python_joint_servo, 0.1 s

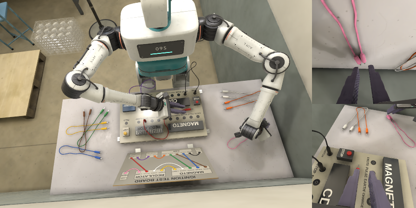R joints 111 18 -134 119 -76 2 167, 338 91 100, -3 73 -68, 100 4 0, 22. L joints 94 46 -128 77 -106 95 -33, 437 532 47, -29 67 -68, -92 -39 0, 21. Torso joints 337. Base. Camera 653 -1 1017, -37 -6 -93, 6 99 -9
right.servo_j([1.932, 0.318, -2.337, 2.072, -1.324, 0.027, 2.919])
right.gripper.move(0.022)
left.servo_j([1.646, 0.805, -2.241, 1.351, -1.851, 1.659, -0.572])
left.gripper.move(0.021)
torso.move(0.337)
base.move(0.000, 0.000, 0.000)

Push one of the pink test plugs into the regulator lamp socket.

right.servo_j([1.968, 0.251, -2.391, 2.070, -1.258, -0.047, 2.895])
left.servo_j([1.644, 0.804, -2.242, 1.349, -1.852, 1.656, -0.572])
torso.move(0.338)
